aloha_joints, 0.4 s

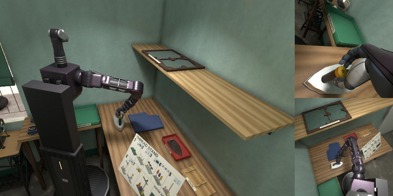R joints 65 75 -121 100 -41 23 76, 299 -286 138, 0 0 -100, 23 97 0, 31, tips 13 17 104, 20 61 105, 5 61 105, -8 34 53, -18 34 48. Torso joints 876. Base. Camera -804 -671 1048, 85 12 -51, 19 -98 8
[1.132, 1.318, -2.118, 1.750, -0.721, 0.398, 1.332, 0.39, 0.013, 0.017, 0.104, 0.020, 0.061, 0.105, 0.005, 0.061, 0.105, -0.008, 0.034, 0.053, -0.018, 0.034, 0.048, 0.876, 0.000, 0.000, 0.000]

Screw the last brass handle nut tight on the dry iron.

[1.172, 1.107, -2.041, 1.563, -1.018, 0.994, 0.950, 0.40, 0.013, 0.017, 0.104, 0.020, 0.061, 0.105, 0.005, 0.061, 0.106, -0.008, 0.034, 0.055, -0.018, 0.033, 0.049, 0.876, 0.000, 0.000, 0.000]
